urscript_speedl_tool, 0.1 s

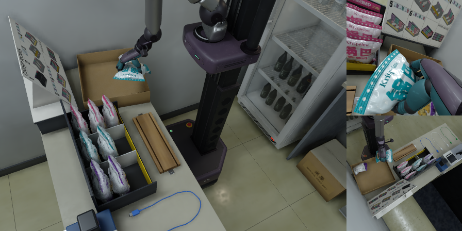R -136 875 952, 6 99 -12, -100 6 3, 70, tips 15 1 124, 21 87 126, 4 85 125, -13 83 122, -28 83 109. Base. Camera 1896, 6 77 63, 100 -8 0

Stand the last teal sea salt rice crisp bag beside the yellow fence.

speedl(in_tool([0.102, -0.060, 0.050, 0.00, 0.66, -0.09]), a=5)
rq_move(110)
set_thumb([0.000, 0.000, 0.000])
set_index([0.000, 0.000, 0.000])
set_middle([0.000, 0.000, 0.000])
set_ring([0.000, 0.000, 0.000])
set_little([0.000, 0.000, 0.000])
set_base([0.000, 0.000, 0.00])
